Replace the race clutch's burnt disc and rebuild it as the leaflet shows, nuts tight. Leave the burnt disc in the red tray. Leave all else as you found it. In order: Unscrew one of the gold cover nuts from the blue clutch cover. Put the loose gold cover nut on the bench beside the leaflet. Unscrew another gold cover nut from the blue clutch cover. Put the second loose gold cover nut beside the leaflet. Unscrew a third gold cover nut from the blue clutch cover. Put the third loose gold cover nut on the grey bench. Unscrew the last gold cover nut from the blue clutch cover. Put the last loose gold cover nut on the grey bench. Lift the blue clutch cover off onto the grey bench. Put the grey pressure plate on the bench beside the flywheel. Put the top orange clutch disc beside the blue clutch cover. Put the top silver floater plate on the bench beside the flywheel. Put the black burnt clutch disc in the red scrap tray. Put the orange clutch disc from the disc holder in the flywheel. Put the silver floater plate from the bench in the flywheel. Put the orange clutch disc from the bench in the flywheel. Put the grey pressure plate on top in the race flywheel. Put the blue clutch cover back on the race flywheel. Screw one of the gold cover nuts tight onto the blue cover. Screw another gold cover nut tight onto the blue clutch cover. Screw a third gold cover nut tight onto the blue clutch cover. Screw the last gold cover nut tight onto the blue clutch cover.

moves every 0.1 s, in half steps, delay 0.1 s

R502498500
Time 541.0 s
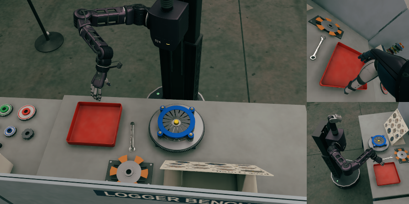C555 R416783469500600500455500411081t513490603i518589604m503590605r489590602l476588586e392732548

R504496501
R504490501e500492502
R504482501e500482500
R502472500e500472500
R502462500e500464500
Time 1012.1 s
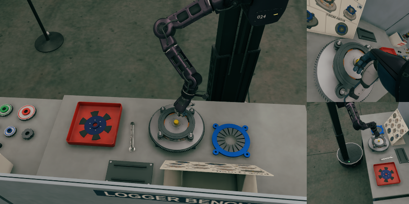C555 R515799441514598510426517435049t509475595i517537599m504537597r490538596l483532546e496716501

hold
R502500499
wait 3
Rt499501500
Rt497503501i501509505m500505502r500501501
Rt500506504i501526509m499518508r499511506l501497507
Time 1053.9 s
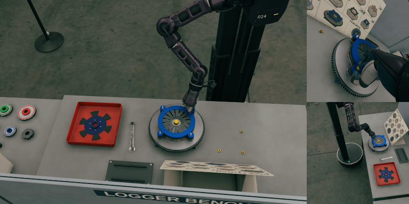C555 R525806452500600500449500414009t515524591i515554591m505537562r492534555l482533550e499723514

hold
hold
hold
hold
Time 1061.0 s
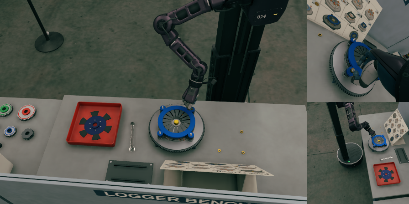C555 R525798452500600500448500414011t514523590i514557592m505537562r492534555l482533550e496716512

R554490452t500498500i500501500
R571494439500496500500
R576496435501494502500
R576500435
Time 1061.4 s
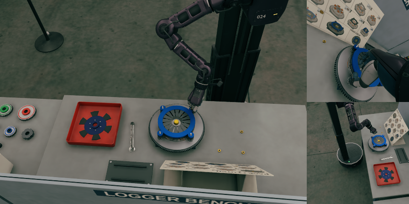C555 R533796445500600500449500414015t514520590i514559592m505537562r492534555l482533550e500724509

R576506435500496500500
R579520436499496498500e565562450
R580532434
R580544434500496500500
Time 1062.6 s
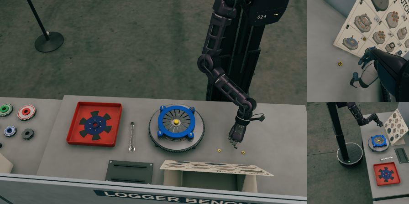C555 R579818405499600501456500410015t514520590i514559592m505537562r492534555l482533550e553752476

R522512485
R502502499
hold
hold
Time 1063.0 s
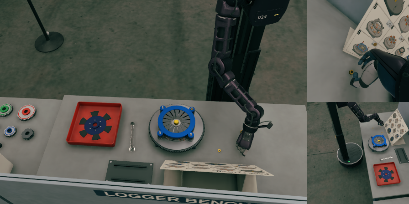C555 R584821401500600501457501410015t514520590i514559592m505537562r492534555l482533550e557751474

R501512502498496501500
R500524500500490500500
R498532501500486500500
R497530499500488500500
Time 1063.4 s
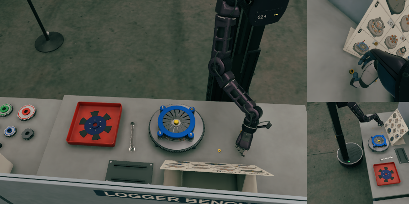C555 R584823401500600500459500409015t514520590i514559592m505537562r492534555l482533550e557751474

R498526501500492500500
R500520500
R503516501
R503514501
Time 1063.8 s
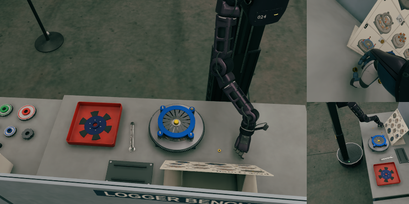C555 R583828401500600501465501406015t514520590i514559592m505537562r492534555l482533550e559751473

hold
R501504502
hold
hold
Rt501505500i501495500
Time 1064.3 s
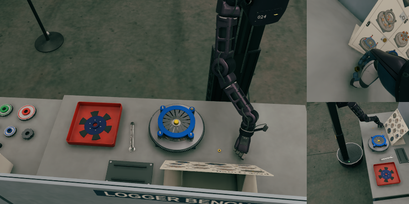C555 R583830401500600500465500406015t514520590i514559591m505537562r492534555l482533550e561751473

hold
hold
Ri500496501
Rt500501500i500496501
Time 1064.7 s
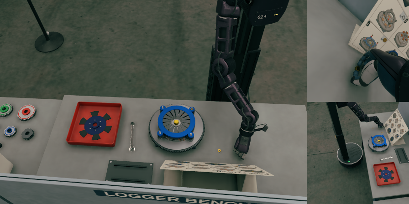C555 R583830401500600500465501406008t515525590i515554591m505537562r492534555l482533550e561751473

Rt500501500i500496501
Rt500502500i500496500
Rt500503500i500495500
Rt500499500i500500501
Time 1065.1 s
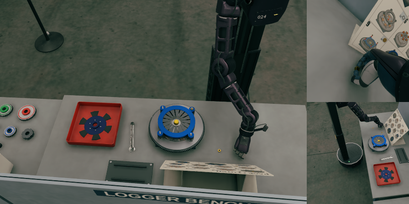C555 R583830401500600500465500406005t515526591i515550591m505537562r492534555l482533550e561751473

Rt500502499i500498499m500500499r500500499
Rt501504498i501496498m500500497r500500497l500500498
Rl501500498
Rt501505498i501495498m500500497
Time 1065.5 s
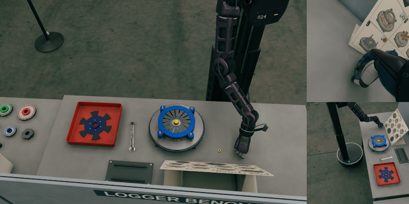C555 R583830401500600500465501406004t515526590i515548591m505537560r492534554l482533549e561751473

Rt500505498m500500497r500500498l501500498
Rr500500498
Rm500500497r500500498l500500498
hold
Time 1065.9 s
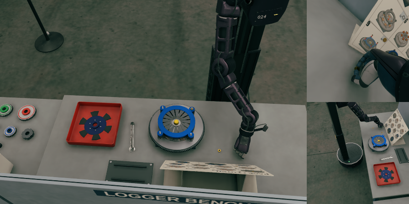C555 R583830401500600500465500406003t515527590i516548591m505537557r492534551l483533547e561751473

Rm500500498r500500498l500500498
R503498501m500500498r500500498
R503494501
R500490500
R500484500m500501499r499501499l500501499e485496499
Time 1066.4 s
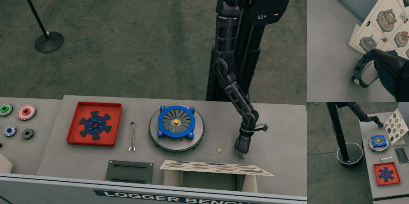C555 R583830401500600501465501406003t515527590i516548591m505537554r492533549l482533545e561751473

R501480502e480496499
R503474501
R502466499
R503454501m500500499r500501499l500501499
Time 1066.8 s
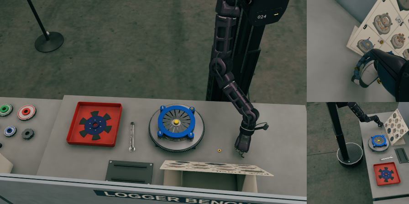C555 R583826401500600500465500406004t515527590i516548591m505538553r491534548l482534544e557750473

R501456502
R501474502
hold
R503498501
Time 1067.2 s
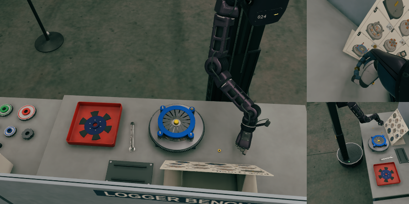C555 R583819401500600500465500406004t515527590i516548591m505538552r492535547l482535543e553750474

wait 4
R501500502
hold
R501500502
hold
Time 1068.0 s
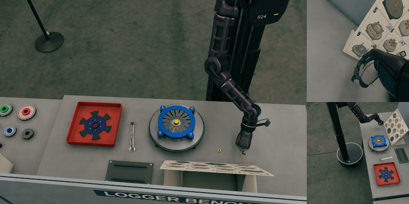C555 R583819401500600501465501406004t515527590i516548591m505538552r492535547l482535543e553750474

hold
R495466504
R484436508
R456426521
R430440531
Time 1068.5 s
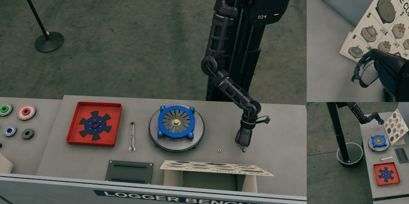C555 R581812402500600500465500406004t515527590i516548591m505538552r492535547l482535543e549750475

R409456541e399478538
R399464544e396470541
R395468546e397462545
R395468544e402454547
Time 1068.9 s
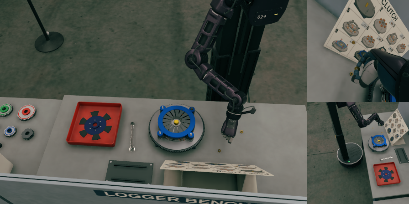C555 R561802411500600500465500406004t515527590i516548591m505538552r492535547l482535543e526744484

R396470541e408446545
R394472538e415438541
R390480526e423434533
R386486515e433432527
